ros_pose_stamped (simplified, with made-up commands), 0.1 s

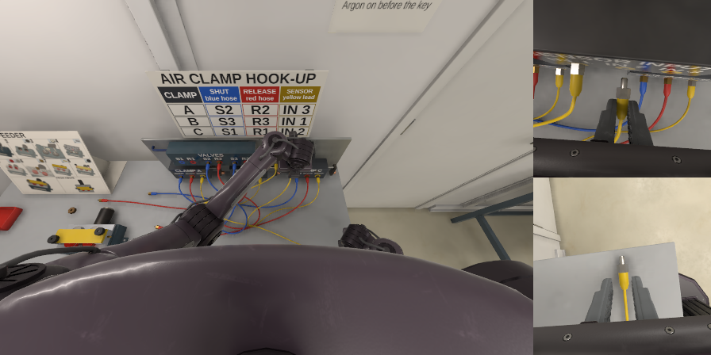R 216 -321 52, -1 -31 -95, -100 5 0, 22. L 491 -97 178, 30 0 -95, 0 -100 0, 13. Base. Head 0 60. Camera 120 -3 778, 50 0 -87, 0 -100 0
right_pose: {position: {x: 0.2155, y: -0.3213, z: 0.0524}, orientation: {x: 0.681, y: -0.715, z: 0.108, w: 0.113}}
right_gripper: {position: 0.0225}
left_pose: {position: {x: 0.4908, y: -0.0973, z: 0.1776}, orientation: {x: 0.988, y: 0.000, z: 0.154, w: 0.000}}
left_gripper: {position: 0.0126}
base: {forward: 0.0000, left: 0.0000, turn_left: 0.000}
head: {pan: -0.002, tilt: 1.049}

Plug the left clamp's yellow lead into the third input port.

right_pose: {position: {x: 0.2157, y: -0.3214, z: 0.0523}, orientation: {x: 0.681, y: -0.715, z: 0.108, w: 0.113}}
left_pose: {position: {x: 0.4932, y: -0.0975, z: 0.1776}, orientation: {x: 0.989, y: 0.000, z: 0.149, w: 0.000}}
left_gripper: {position: 0.0005}
base: {forward: 0.0001, left: 0.0001, turn_left: 0.000}
head: {pan: -0.004, tilt: 1.046}
